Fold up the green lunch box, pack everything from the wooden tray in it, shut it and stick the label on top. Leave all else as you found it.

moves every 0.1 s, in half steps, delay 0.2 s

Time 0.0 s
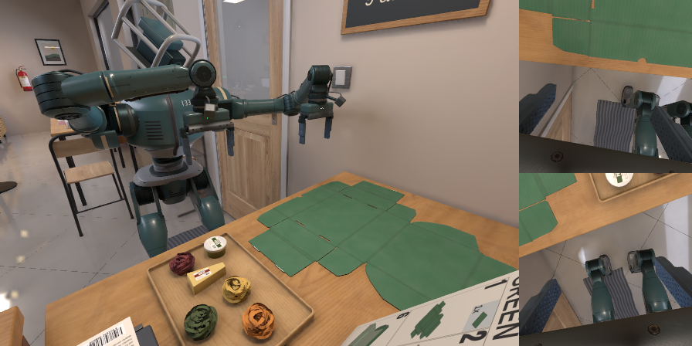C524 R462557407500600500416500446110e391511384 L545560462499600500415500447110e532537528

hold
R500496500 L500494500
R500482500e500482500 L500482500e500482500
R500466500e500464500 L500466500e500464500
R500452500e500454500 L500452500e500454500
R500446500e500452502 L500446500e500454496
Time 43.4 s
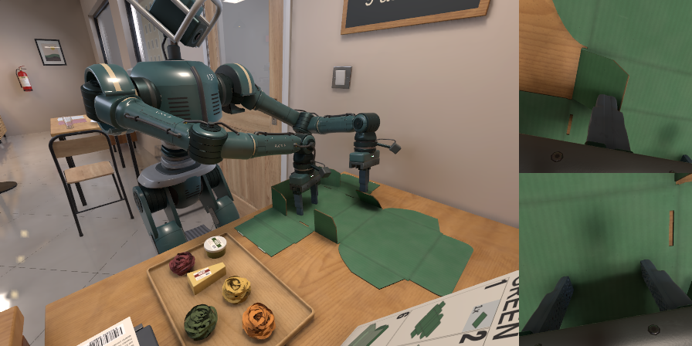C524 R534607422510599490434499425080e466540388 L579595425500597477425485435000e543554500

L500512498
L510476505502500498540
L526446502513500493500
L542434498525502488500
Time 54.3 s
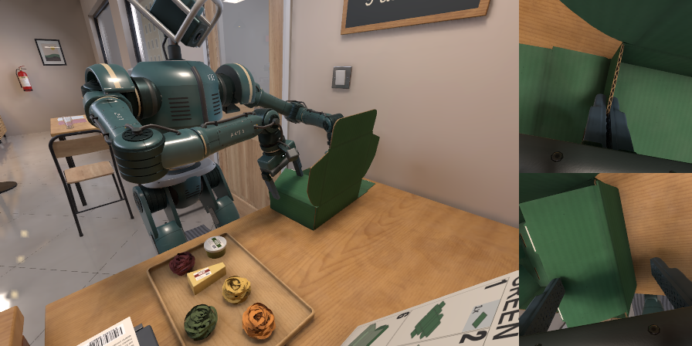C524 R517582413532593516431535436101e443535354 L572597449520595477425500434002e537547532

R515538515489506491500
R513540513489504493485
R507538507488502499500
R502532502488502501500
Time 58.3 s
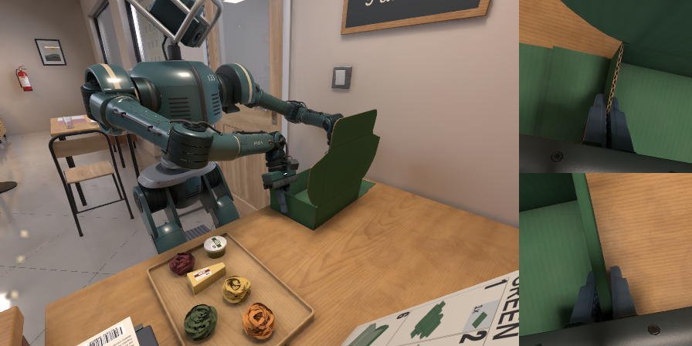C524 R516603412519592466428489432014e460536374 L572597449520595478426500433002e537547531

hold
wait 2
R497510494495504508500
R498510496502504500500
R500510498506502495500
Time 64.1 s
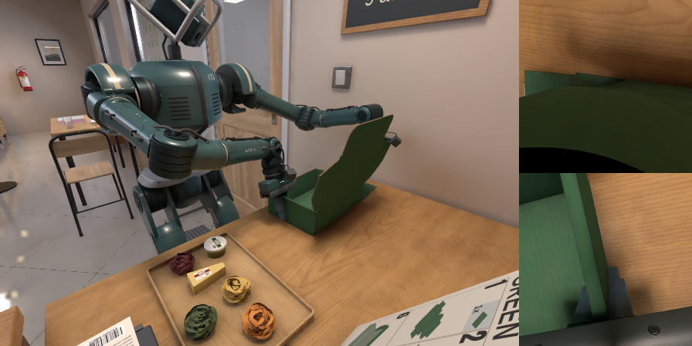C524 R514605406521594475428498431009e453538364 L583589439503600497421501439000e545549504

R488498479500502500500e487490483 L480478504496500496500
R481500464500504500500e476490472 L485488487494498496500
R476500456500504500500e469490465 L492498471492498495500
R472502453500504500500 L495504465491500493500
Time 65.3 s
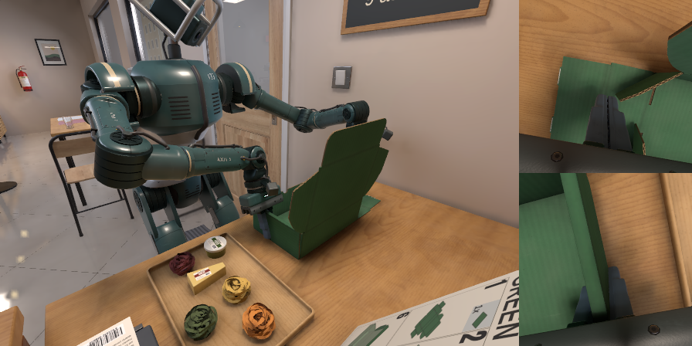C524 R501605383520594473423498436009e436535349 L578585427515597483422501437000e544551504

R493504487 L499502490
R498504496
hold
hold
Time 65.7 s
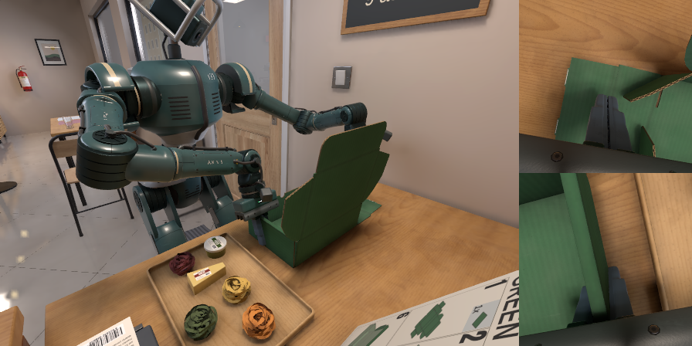C524 R498606378520594473422499437009e431533346 L577585424518596480422501437000e544552502

R500500500498502500500
hold
L500498502
hold
L500498502
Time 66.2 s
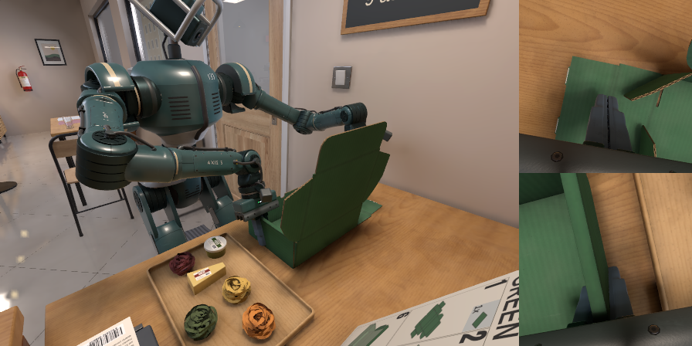C524 R498606378520594473422499438009e431534346 L577585424518596480422501437000e543552502

hold
hold
L503516488498500498500
L506534476
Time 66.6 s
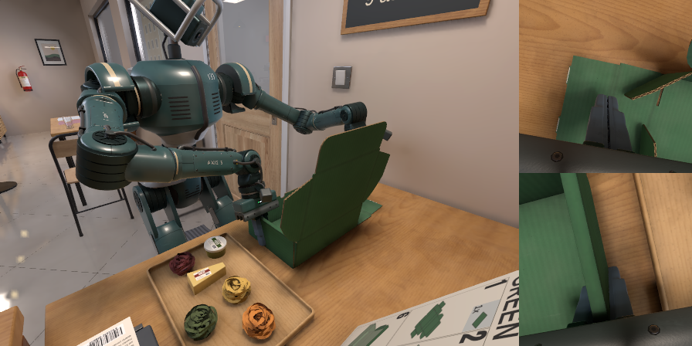C524 R498606378520594473422499438009e431534346 L577585424518596480422501437000e544552503

L509546469498500498500
L511548465496500498500
L501548462496502498500
L489542463
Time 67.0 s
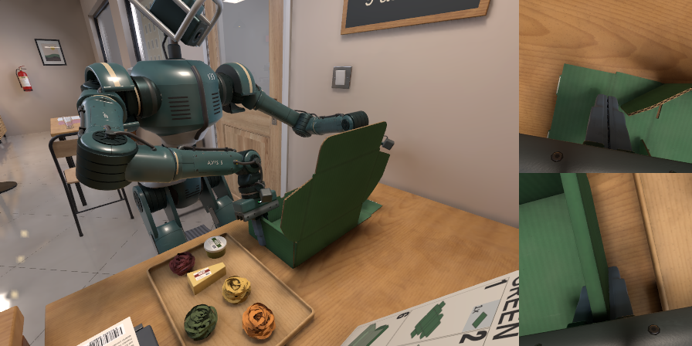C524 R498606378520594473422499438009e431534346 L579593418519596478423501437000e542555498

L468528475498500498500
L451514490
L442504499
L442502503
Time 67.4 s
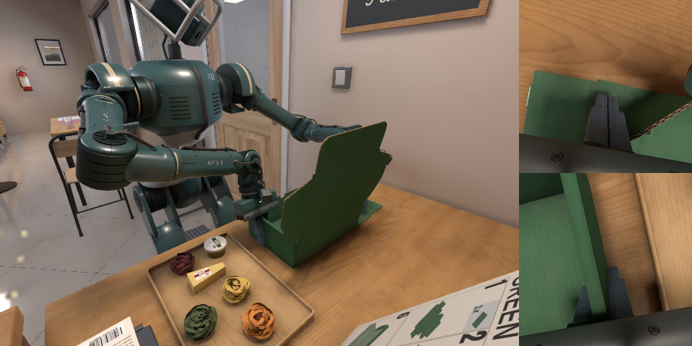C524 R498606378520594473422499438009e431534346 L574600413520595477422501437000e540558495

L440502499
L441502489
L446500473e494508479
L453500462e495506465
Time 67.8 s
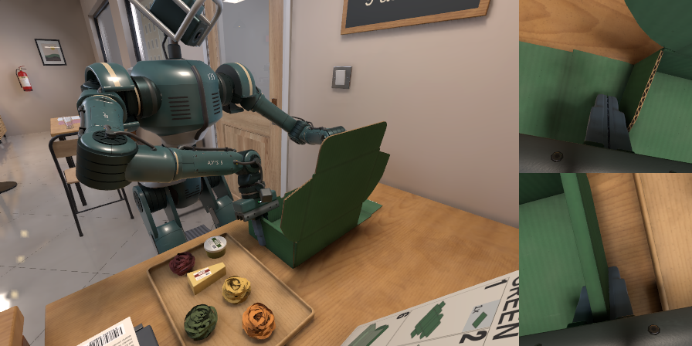C524 R498606378520594473422499438009e431534346 L562600412520595477422501437000e538561497

L464500453
L472500447
L484500447
L494498453
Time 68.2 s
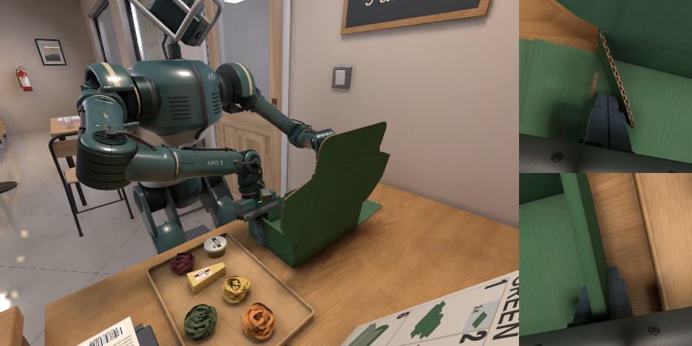C524 R498606378520594473422499438009e431534346 L553600404520595477422501437000e537563490

L498500474
L501500494
L500500520
L505500541
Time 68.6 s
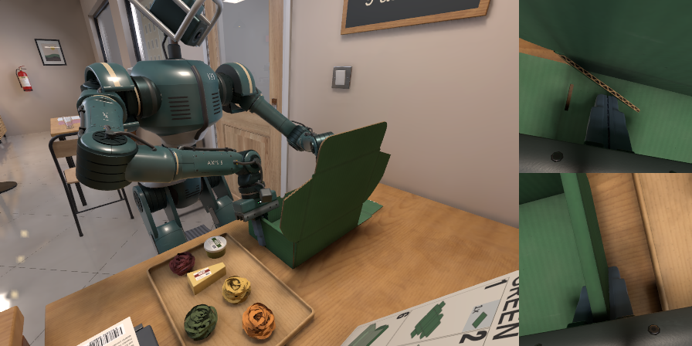C524 R498606378520594473422499438009e431534346 L551600396520595477422501437000e535563481

L521500560
L536500569
L557502561
L570504550504500502500
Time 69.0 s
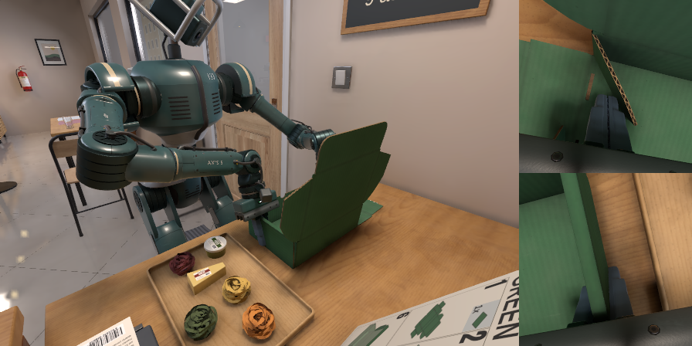C524 R498606378520594473422499438009e431534346 L555600408520595477422501437000e537563493

L576506557509500507500
L570510570515500509500
L567514584519500512500
L563514588521498512500
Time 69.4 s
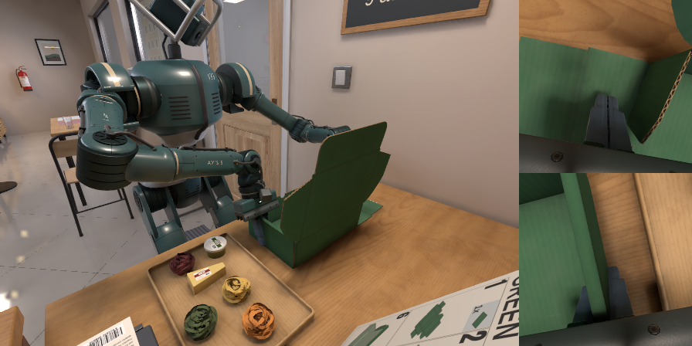C524 R498606378520594473422499438009e431534346 L568601418517597481422501437000e539560499

L561514589523498514500
L557514585521500514500
L546510568517500509500
L532506547512498505500
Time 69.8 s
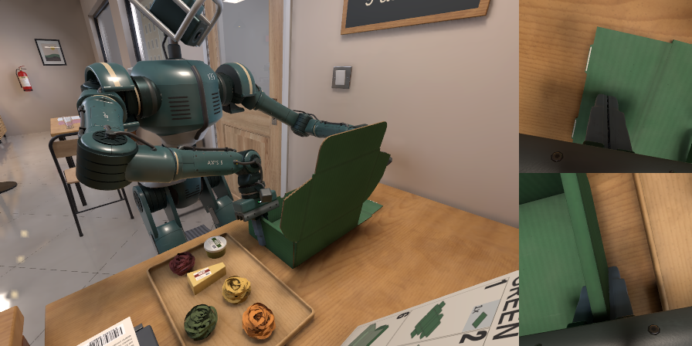C524 R498606378520594473422499438009e431534346 L581604437507600496422503437000e542555504

L516502523506498502500
L505502508
hold
L500500500
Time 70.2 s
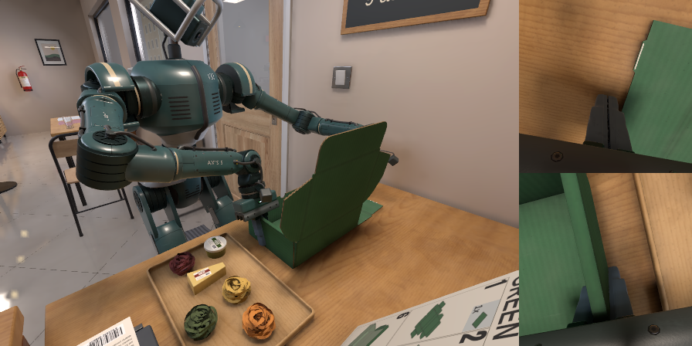C524 R498606378520594473422499438009e431534346 L587605446503600503422504437000e543553505

hold
hold
hold
L500500498
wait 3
R500488500502500496500 L500506498
R500478500504500494500 L498514498500502500500
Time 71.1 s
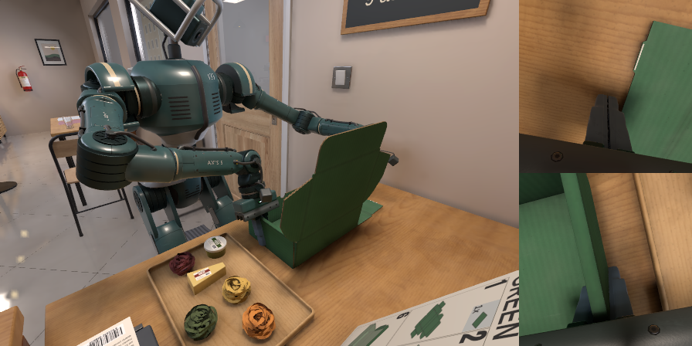C524 R498606378520594473422499438009e431534346 L587605445503600503422504437000e543553505

R502482500 L494514496500502502500
R502494502 L493510493498500504500
L489496489493500507500
L485484487491500513500
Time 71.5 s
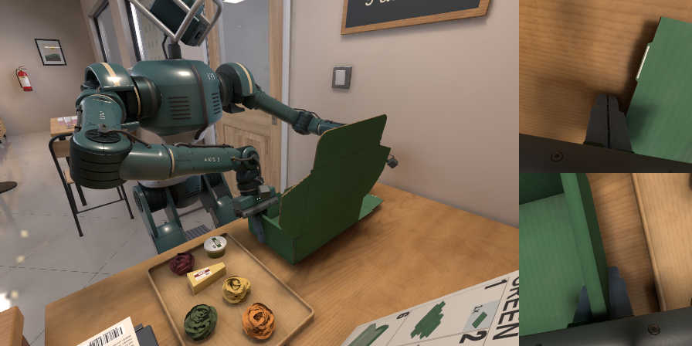C524 R498603378522594474422502438009e430533345 L587607445503600503422504438000e543553504

L487468489487500517500
L487460489484500519500
R502500502 L485456489487500517500e508484505
R502504502 L483456487489500515500
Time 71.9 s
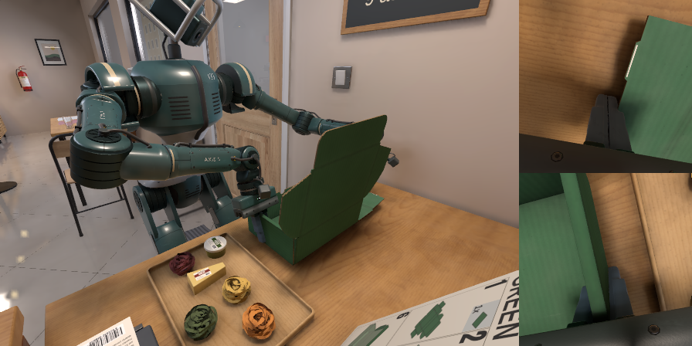C524 R498603378522594474422501438009e430533345 L584603442493600494422491438000e543553504

R502506502500498500500 L479454484491500513500
R502504502 L477454482493500509500
R502504502498498500500 L472450478493500507500
R502504502 L466448471494500505509
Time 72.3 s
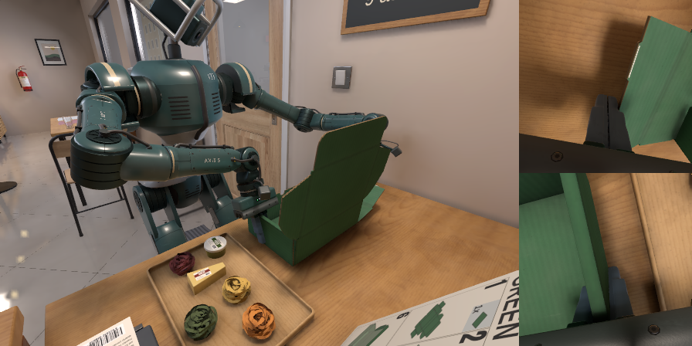C524 R498604378522594474422501438009e430533345 L581595440484598488424479439000e544550505

R502504502 L462452469496500506500
R502500502500498500500 L462462471495500508515
L466472473495500508500e504492494
L470478475496500506513e506486499
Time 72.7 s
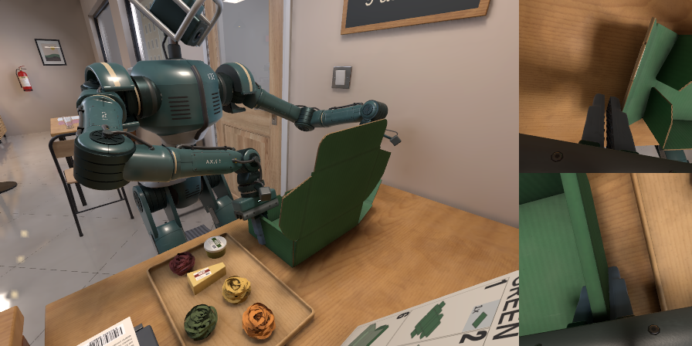C524 R498605378521594473421499438009e431534346 L574583434479596483425473440012e545549502

R502500502 L472482476496500506500e504490496
R500504500500498498500 L470486475496500506517
R500506500 L470488475
R500504500498498500500 L470488475498500500516
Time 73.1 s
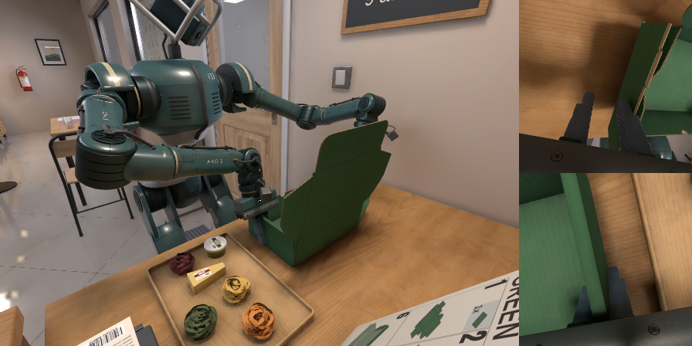C524 R498605378520594473422499438009e431533346 L568579429475595481426468441028e546547502

L470492475500500500500
L470496475500500500517
R500500500 L470500475
L470506477500498500522
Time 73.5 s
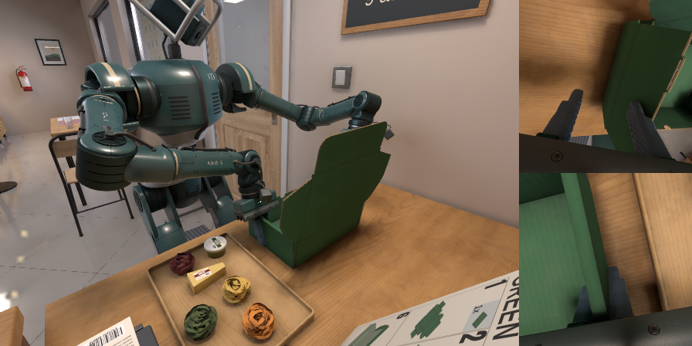C524 R498606378520594473422499438009e431534346 L562577424474594480426467441052e546548499

L472512478496498500500
L474518480492498497521
L475524482491496493500
L479530484491496493508
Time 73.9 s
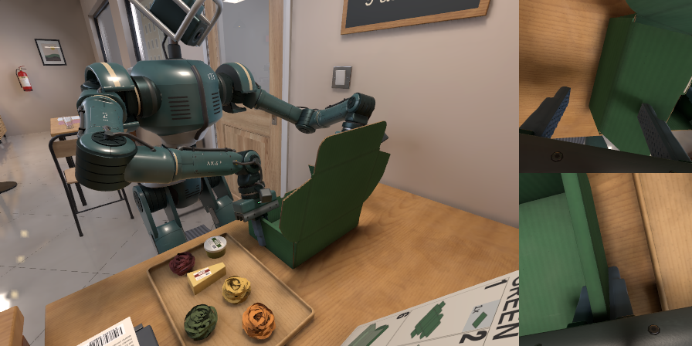C524 R498606378521594473422499438009e431534346 L556578419475594479426467441083e545550497

L483534487491496493500
L485536489491496493488
L485536489491496493500
L485536489491496491476
